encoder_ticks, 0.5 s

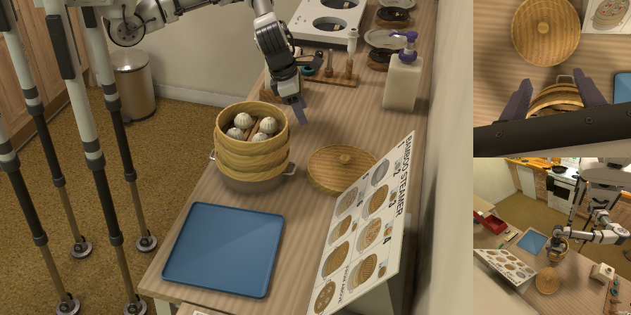R joints -18 102 88 106 100 86 -83, 717 -288 218, 37 -3 -93, -10 -100 0, 60. Torso joints 668. Base. Camera 537 -1369 972, 0 77 -64, 100 -3 -3
1838,3208,3045,3253,3181,3029,1106,60,668,0,0,2048

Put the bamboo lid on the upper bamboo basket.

1847,3122,3105,3072,3239,2870,1439,60,668,0,0,2048
